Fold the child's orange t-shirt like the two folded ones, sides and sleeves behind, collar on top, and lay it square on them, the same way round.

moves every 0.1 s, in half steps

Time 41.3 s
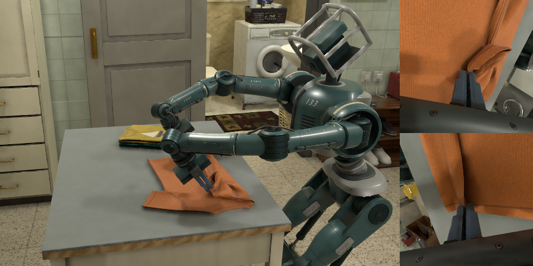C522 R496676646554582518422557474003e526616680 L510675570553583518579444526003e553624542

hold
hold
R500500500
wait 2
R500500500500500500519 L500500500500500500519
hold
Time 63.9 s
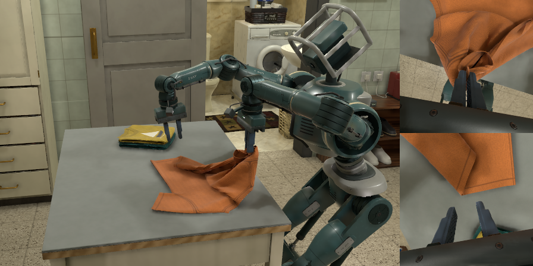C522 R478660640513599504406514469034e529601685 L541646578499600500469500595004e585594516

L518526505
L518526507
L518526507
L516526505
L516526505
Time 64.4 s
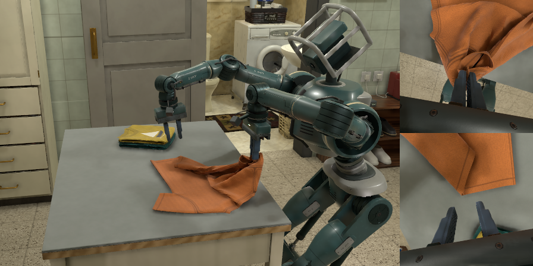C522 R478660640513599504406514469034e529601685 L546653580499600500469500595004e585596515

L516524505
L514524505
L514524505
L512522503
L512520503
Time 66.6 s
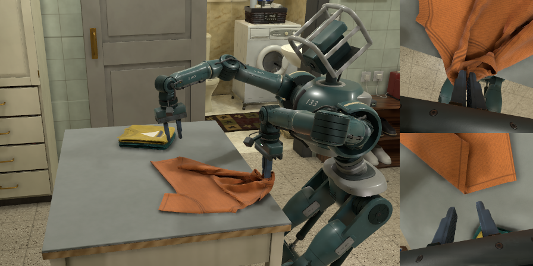C522 R478660640513599504406514469034e529601685 L557671583499600500469500595004e583601514

L492518498
L494512498500500500522
hold
hold
hold
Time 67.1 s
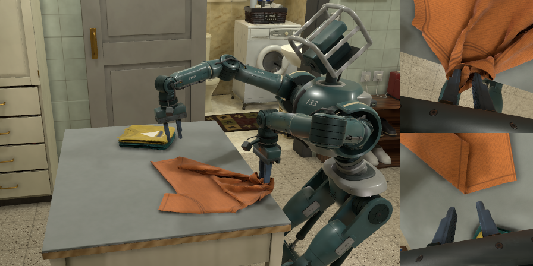C522 R478660640513599504406514469034e529601685 L555674583499600500469500595025e582603514

hold
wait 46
L498498500
L498496500500500500503
L498496500500500500503
L498494500
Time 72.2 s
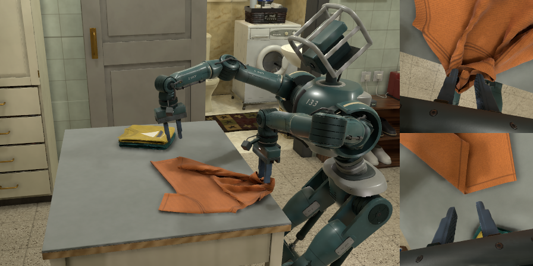C522 R478660640513599504406514469034e529601685 L555673583499600500469500595029e582603514

L494482498500504500500
L492468498500510500500
L490456495500512500500
L486450495500514500500e512478503
L484454495500514500500
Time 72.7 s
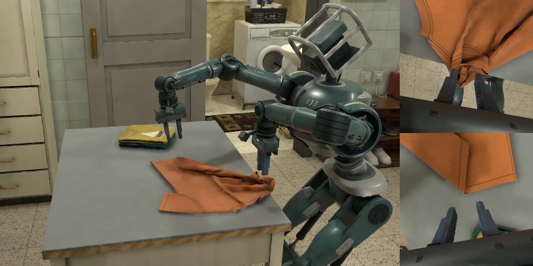C522 R478660640513599504406514469034e529601685 L553665582499600500476500597029e585600514

L482464495500514500500
L476480493500520500500
L471494490500530500500
L463502488500534500500
L455502487500534500500
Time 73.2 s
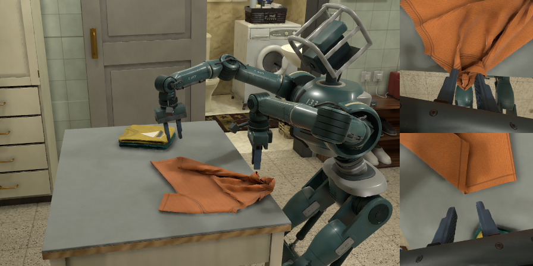C522 R478660640513599504406514469034e529601685 L546660580500600500498500600029e584600514

L447500487500534502500
L443500485500536502500
R496504504500498502500 L437502482500536500500
R492508507500496504500 L431502480500534500500e475504517
R489512509500496504500 L427500480500534502500
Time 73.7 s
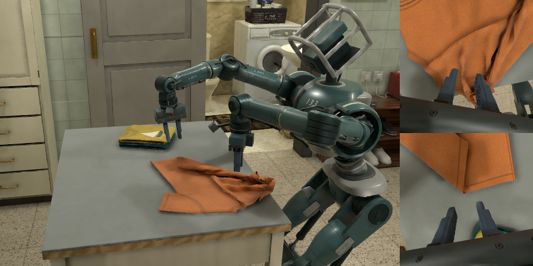C522 R478661640512599504406513468034e529601685 L530660575500600500529499596029e578602517

R492510507498496504500 L427500480500536502500
R490510507498498504500 L425502479500536502500
R490508507498498504500 L425502481500534502500
R490510507498496504500 L425502481500534502500
R490508507498496504500 L427502482500536502500
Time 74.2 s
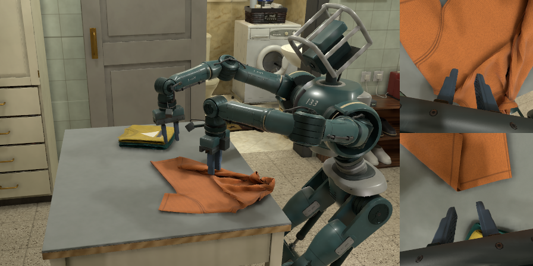C522 R475663642508600503407509465034e529602688 L511660570500600501557500582029e570605523

R489510509500496504500 L431502484500536502500
R489510509500496504497 L435502486500536502500
R492510507498496504500 L439502488500534502500
R490508507498498504500 L445502489498534502500
R490508507498498504500 L450506491498528500500
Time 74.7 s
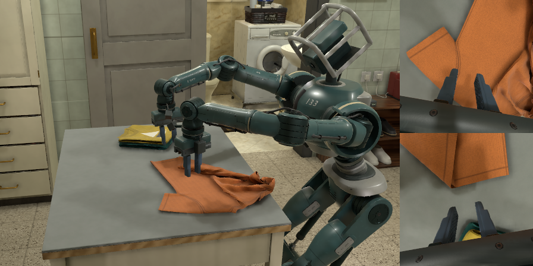C522 R472666644505600502408505462031e528603690 L495661567500600500580500560029e562608532

R490510507498496504500 L454510491500520500500
R492510507498496504500 L456516493500516502500
R490510507500496504500 L460520494500516502500
R489508509500498504500 L462524494500516502500
R492508507498498504500 L466524494500514500500
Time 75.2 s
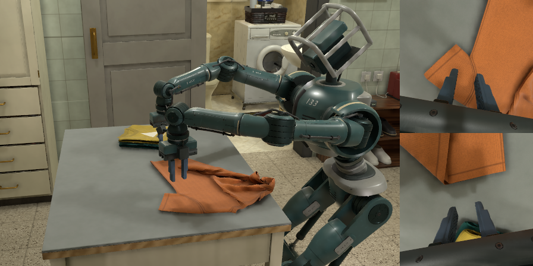C522 R470668647501600501409501459031e528604691 L484665565500600500589500546029e555613541

R494506506 L478516497500510500500
hold
hold
hold
B502502500
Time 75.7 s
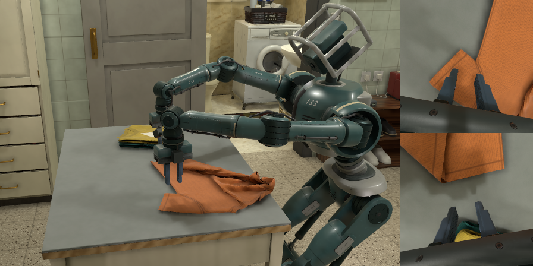C522 R469669647500600500409500458031e528604692 L481667565500600500591500542029e553614544

B507508500
B514517500
B520524500
B523529500
B523529500
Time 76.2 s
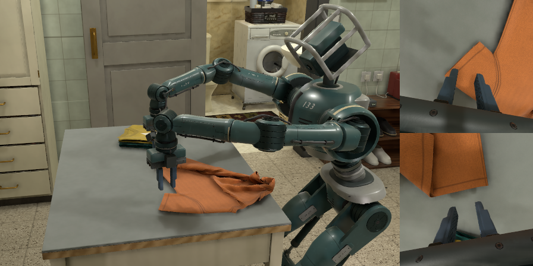C522 R463669637500600500409500458031e522604682 L475667554500600500591500542029e548614533

B520526500
B515519500
B508510500
hold
hold
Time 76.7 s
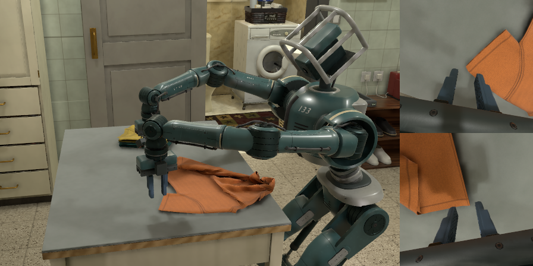C522 R458669627500600500409500458031e517604672 L470667544500600501591500542029e543614524

hold
hold
hold
R500502500 L500502500
R502512500 L506514500
R504524500 L510528499500500500503
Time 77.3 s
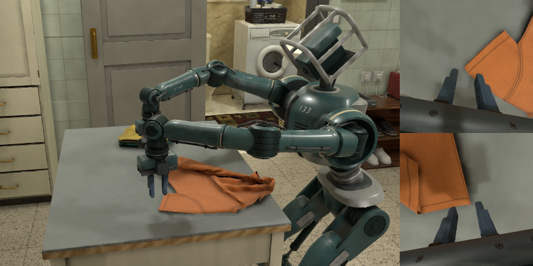C522 R458670628500600500409500458031e517605673 L471668545500600500591500542029e543615523

R506528500 L512534499
R506528500 L510532501
R506524502 L510528499
R504522502500500500503 L508524498
R502518500 L506520500
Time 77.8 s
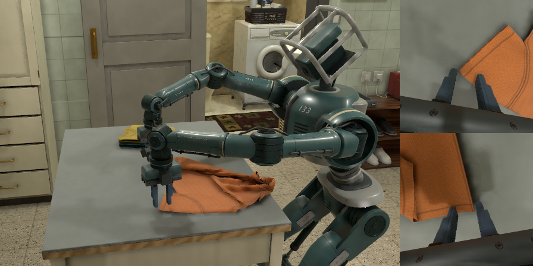C522 R460676628500600500409500458033e517607674 L473676545500600500591500542032e545618519

R502514498 L504518500
R500510500 L502514500
R500510500 L500510500
R500508500 L500508500
R500508500 L500508500
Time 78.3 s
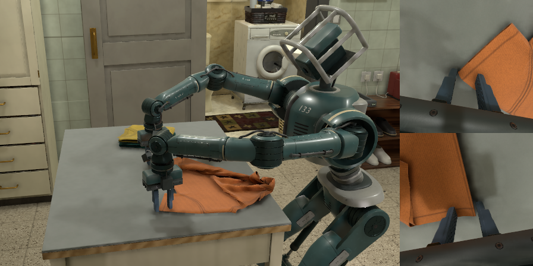C522 R460679628500600500409500458034e516609674 L474680545500600500591500542032e545619519

R500506500 L500508500
R500506500 L500506500
hold
L500506500
R500506500
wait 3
R502506500500498500494 L502504500498500500493
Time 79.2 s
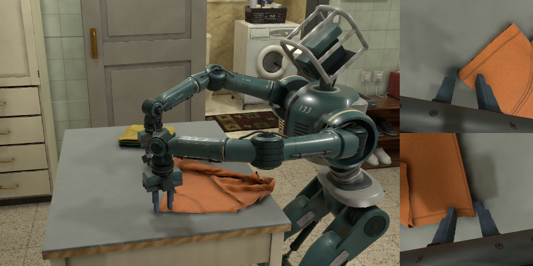C522 R460680628500600500409500458034e516609674 L474680545500600501591500542032e545620519

R504506500500498500488 L504504502498500500490
R504504502
R502506502500500500490 L504506502500500498490
R502506502500500500490
R502506502500500500495 L506506502
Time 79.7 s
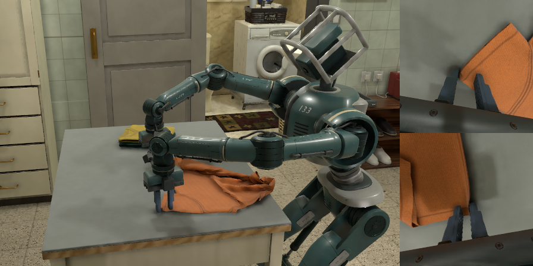C522 R461680628500600500409500458013e517608675 L475680545500600500591500542023e545620519

R504506502 L504504500500500500490
R504506502500500500495 L504504502500500500490
R504506502500500500495 L502504500500500502493
R502506502 L502504500500500500494
R504506502 L502506500
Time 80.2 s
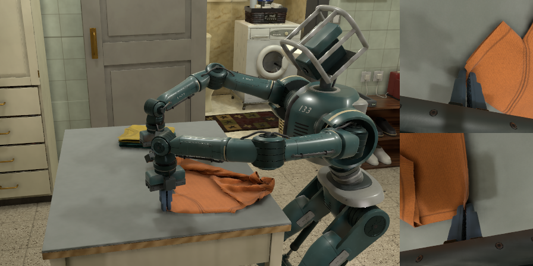C522 R462680628500600500409500458003e517608676 L476680546500600500591500542005e546619517

R506506502
L502504500
R502506502
hold
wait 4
R502498502500502500500 L502494500498500502500
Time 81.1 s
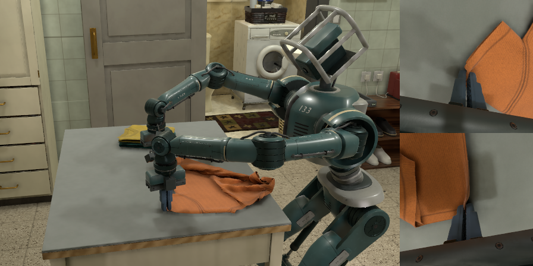C522 R462680629500600500409500458003e517608677 L476680546500600500591500542005e546619517

R502488502500502502500 L502484500498500504500
R502480500498502504500 L502474500498502504500
R502476498498502506500 L502468500498502504500
R502476500498502506500 L504466500498502504500
R502476500 L504462500498502506500
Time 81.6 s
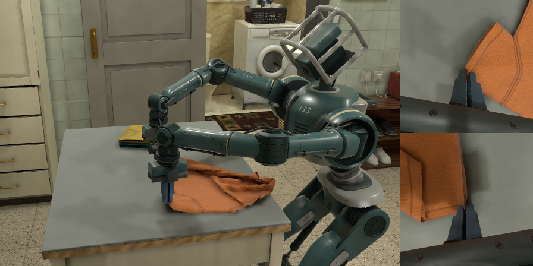C522 R463675629496600498409495459003e518604680 L477673546496600498591504541005e547616515

R502474500498502506500 L506460500498502508500
R504474498496502508500 L506458500498502508500
R504472500495502510500 L510454503498500508500
R506474500495502510500e513474519 L512448505495500510500
R506472500495502510500 L516446505495502510500
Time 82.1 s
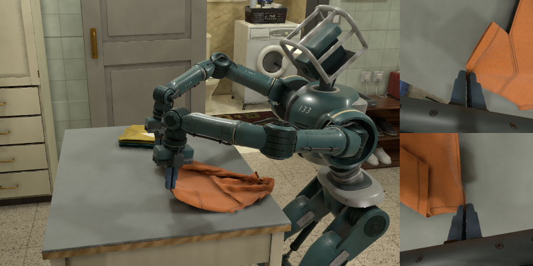C522 R464668629488599495409487461003e521599684 L479661547488599495591513539005e551609512

R508470500495502510500 L518444505495502510500
R508470500495502510500 L518442503495502510500
R508468500495502510500 L520440505495502510500
R510466501497502510500 L522440505496502508500
R512464501497502510500 L522442507496502508500
